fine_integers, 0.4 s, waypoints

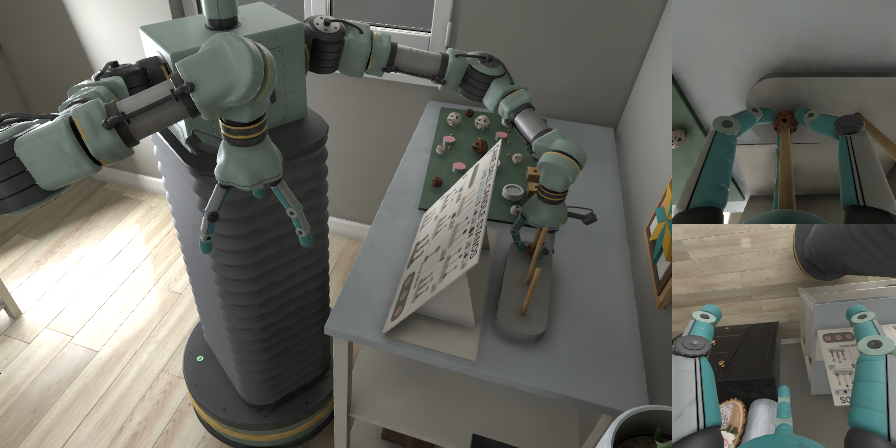R 424 -157 371, 0 0 -100, 0 100 0, 142, tips 0 -82 147, 71 41 147, -71 41 147. L 522 477 53, 0 0 -100, 90 -44 0, 26, tips 0 23 146, 18 -10 147, -18 -10 146. Base. Camera 965 -391 857, -63 44 -65, 58 82 0
42371,-15654,37136,3,-31394,12,14210,0,-8182,14668,7069,4080,14674,-7071,4081,14674,52216,47680,5341,26678,16571,-48,2630,0,2257,14583,1778,-962,14654,-1790,-1034,14626,0,0,0

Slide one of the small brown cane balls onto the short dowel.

42342,-15628,37146,5,-31404,-5,14210,0,-8180,14669,7068,4079,14675,-7068,4079,14675,52235,47706,5843,26648,16554,-45,3562,0,2795,14602,2136,-1193,14677,-2141,-1262,14648,-9,-42,1
